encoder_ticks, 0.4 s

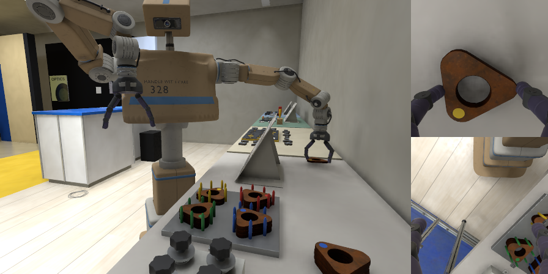R joints 127 27 -107 133 -67 24 106, 275 -185 268, 0 0 -100, 0 100 0, 126, tips 0 -74 146, 0 74 147. L joints 83 86 -130 54 -49 24 -79, 158 731 37, 0 0 -100, 83 55 0, 87, tips 0 53 146, 0 -50 147. Torso joints 615. Base. Camera 1074 -195 352, -93 32 -17, 32 95 0
3498,2354,827,3566,1283,2322,3258,126,0,-74,146,0,74,147,2996,3027,572,2667,1490,2325,1155,87,0,53,146,0,-50,147,615,0,0,2048

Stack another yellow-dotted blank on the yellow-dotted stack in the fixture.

3498,2354,828,3568,1284,2322,3261,126,0,-74,146,0,74,147,3064,2921,619,2716,1391,2248,1068,72,0,32,145,0,-19,143,615,0,0,2048
